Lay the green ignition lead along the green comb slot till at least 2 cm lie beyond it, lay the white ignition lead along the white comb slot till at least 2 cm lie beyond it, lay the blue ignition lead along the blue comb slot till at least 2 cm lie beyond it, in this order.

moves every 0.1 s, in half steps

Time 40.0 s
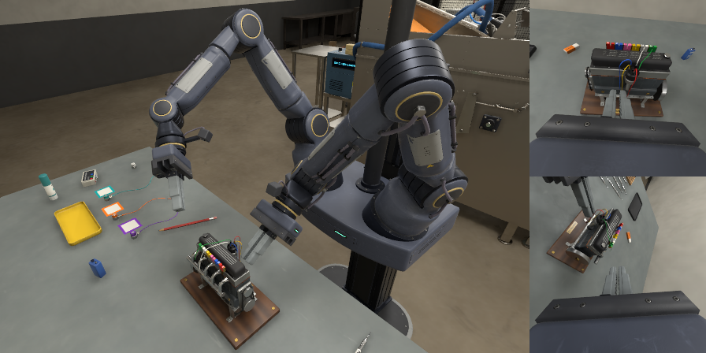C532 R448597379520562424490424436004e482522476 L483623367437557447435500576006e550527363

R502498500500500500540 L498500498
R502498500500500500540 L492500494502500500500
R502500500500500500540 L490500492
R502500500500500500540 L490500492
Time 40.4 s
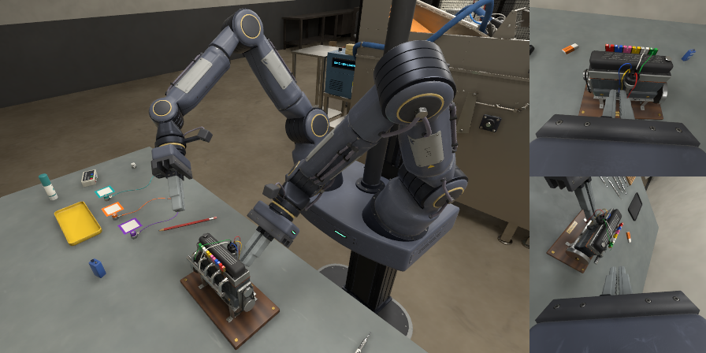C532 R448597379520562424490424436008e481522476 L481624366437557447435499576006e550528362

R502498500500500500540 L492500494
R502498500500500500530 L492498494
L494498494
L496498494
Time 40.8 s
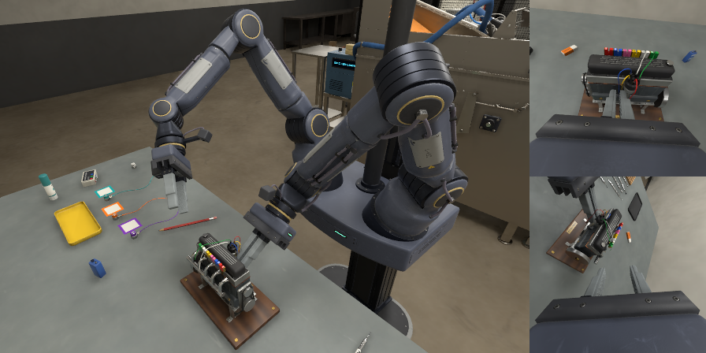C532 R448597379520562424490424436045e481522475 L479624364438557447435500576006e550528361

R504498502
hold
L502498500
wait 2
L502498500500500500494
hold
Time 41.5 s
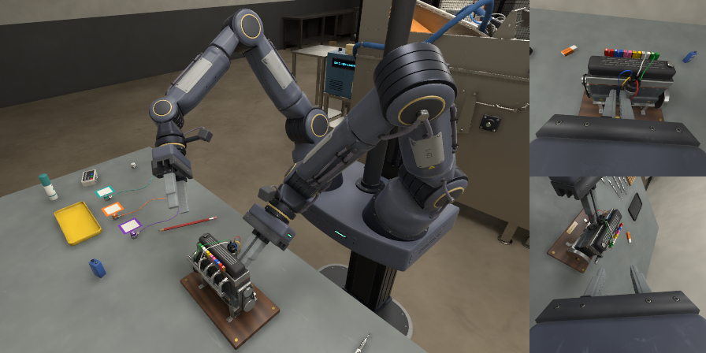C532 R448597379520562424490424436045e482522476 L479624364438557447435500576006e550528361

hold
hold
hold
hold
L504500502498502498500
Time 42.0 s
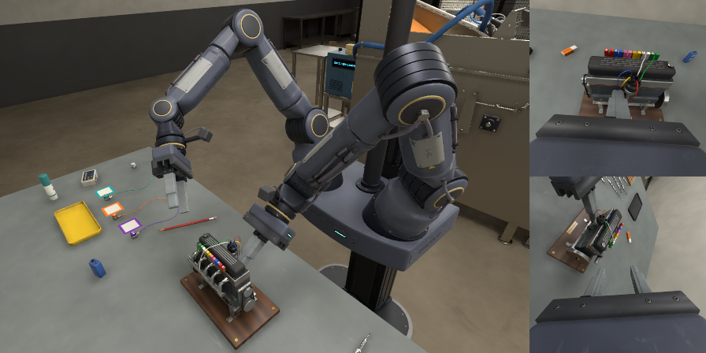C532 R448597379520562424490424436045e482522476 L479624364438557447435500576000e550528361

L508498502496508496500
L514496501492516494500
L520496501488524491500
L524492499486530489500
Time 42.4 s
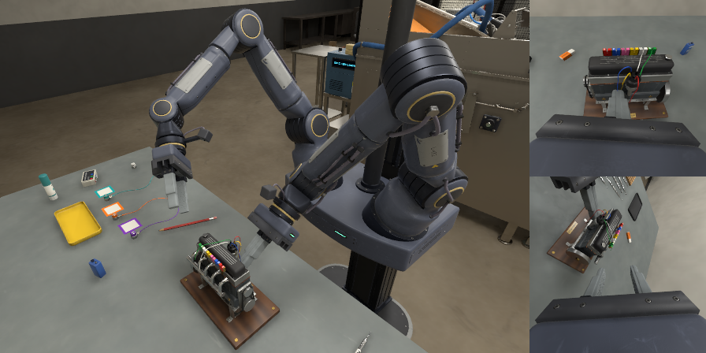C532 R448597379520562424490424436045e482522476 L481623364435558451444507583000e553527361

L524488497487534487500
L524482495486534489500
L522478495484532489500
L520476495484534489500
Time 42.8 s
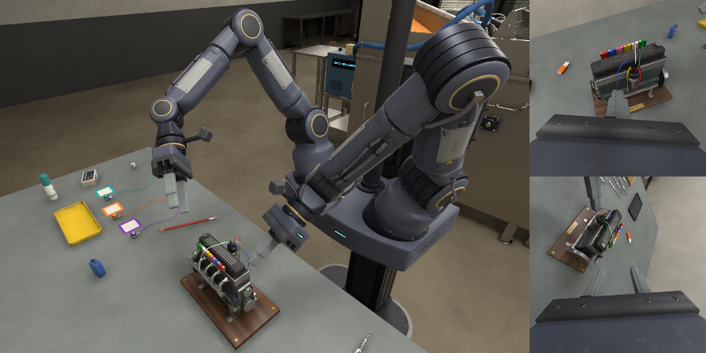C532 R448597379520562424490424436045e482522476 L486620363429559461467520592000e565522360

L516474495484534491500
L510474494484532491500
L506476496482534491500
L500476496484534493500
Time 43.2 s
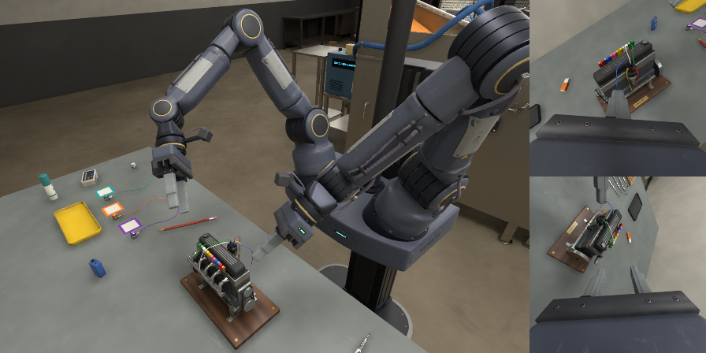C532 R448597379520562424490424436045e481522476 L488615362425560473492533594000e577518361

L496476492484534493500
L494476490482534493500
L492476490482534495500
L492476490482534497500
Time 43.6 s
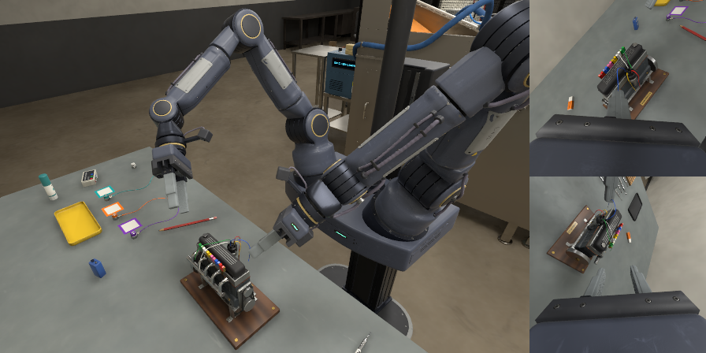C532 R448597379520562424490424436045e481522476 L487611360423561483514543589000e585516362

L491478488482534495500
L489482487484532497500
L488486489482534497500
L488490489482534497500
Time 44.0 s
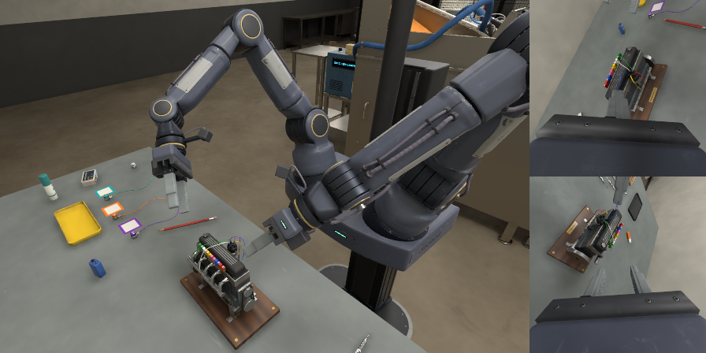C532 R448597379520562424490424436045e481522476 L484607357422562496539554574000e589518359

L484490491482534499500
L482492489482534501500
L482492489484534501500
L480492491484534501500
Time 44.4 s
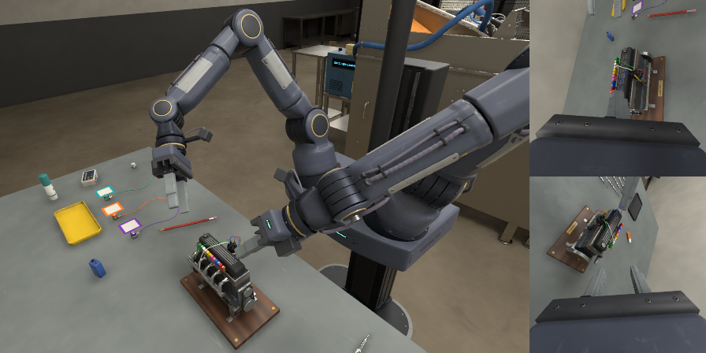C532 R448597379520562424490424436045e482522476 L480605355422563507556563555000e591524350

L478494493482534501500
L478494493482534501500
L480494493482534503500
L480498493484534503500
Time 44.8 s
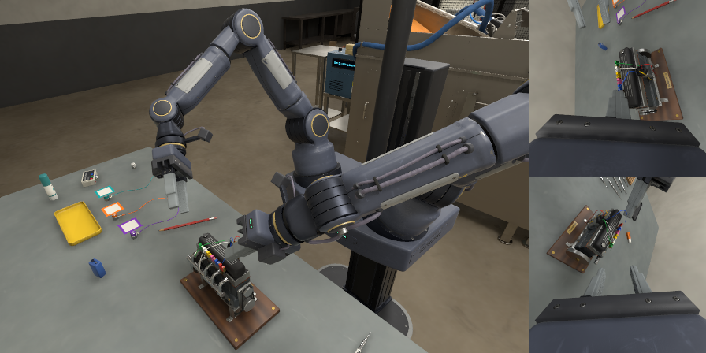C532 R448597379520562424490424436045e482522476 L476604353425563517565568534000e589530341

L478502495482534503500
L476506495484534505500
L476510497484534505500
L478514497484534505500
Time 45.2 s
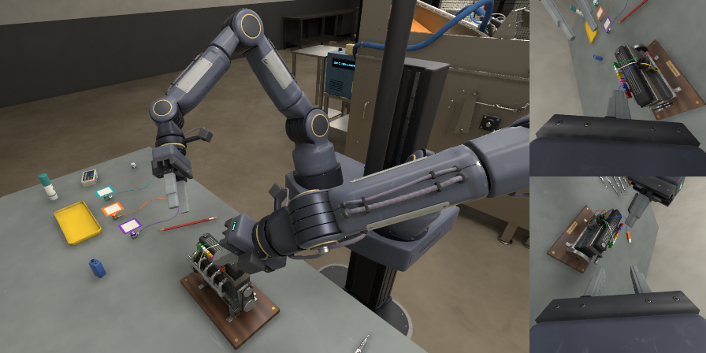C532 R448597379520562424490424436045e482522476 L471606351429564529568573505000e585539333

L480514499484534505500
L486514497484532507500
L490514500486530507500e481546473
L494512502490524506500e485538479
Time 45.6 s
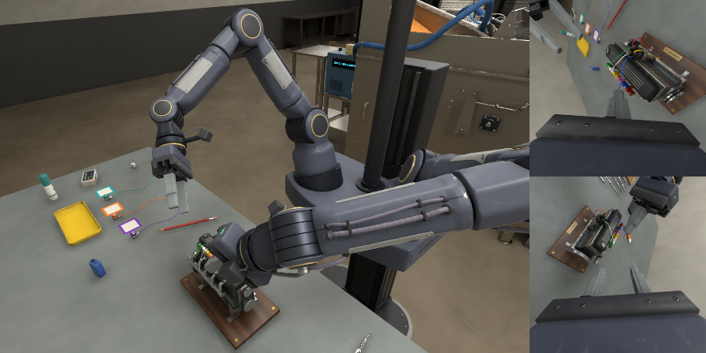C532 R448597379520562424490424436045e482522476 L467609351434565538563575480000e581548327

L498508502492516504500e489524487
L500502502496508502500
hold
hold
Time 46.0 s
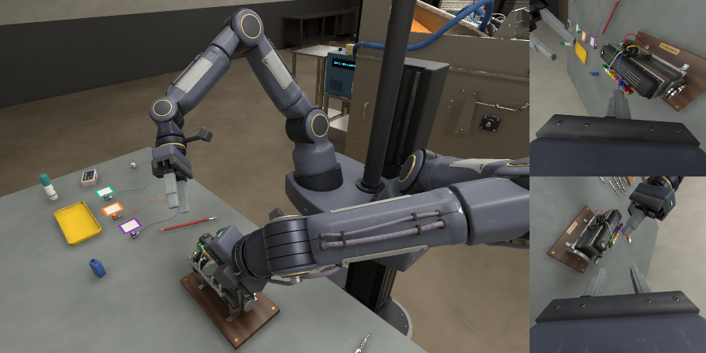C532 R448597379520562424490424436045e482522476 L467610351436565541560575473000e580552325

hold
hold
L502500502
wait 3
L500502500
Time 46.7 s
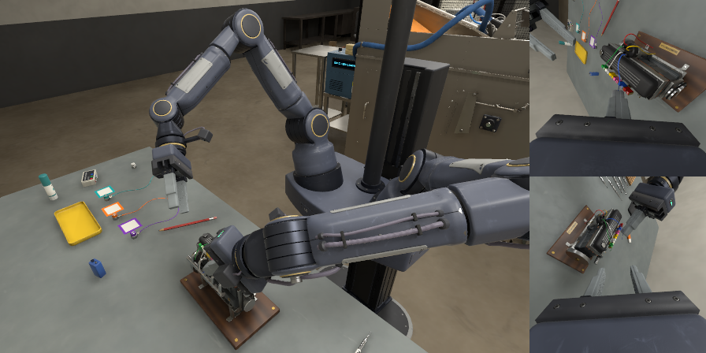C532 R448597379520562424490424436045e482522476 L467611351436565541560575473000e580552325

L500506502
L502510502
L502510502
L500510500
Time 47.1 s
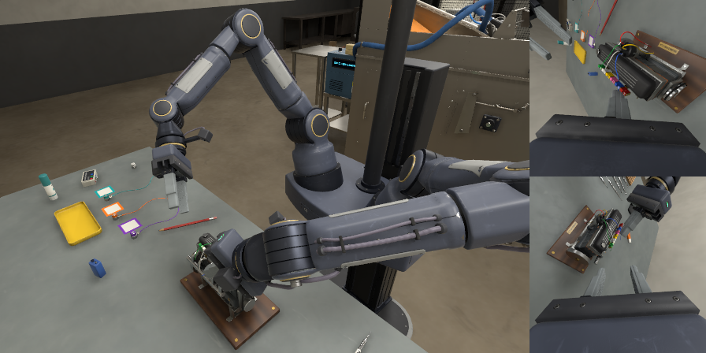C532 R448597379520562424490424436045e482522476 L466613351436565541560575473000e579553325

L498510500
L498508498
L498504498
L498502498
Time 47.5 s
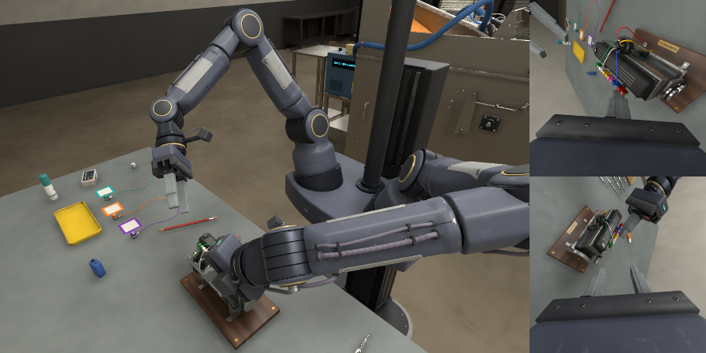C532 R448597379520562424490424436045e482522476 L466614350436565541560575473000e579554324

hold
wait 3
L502498500498500500510
L502498500498500500507
hold
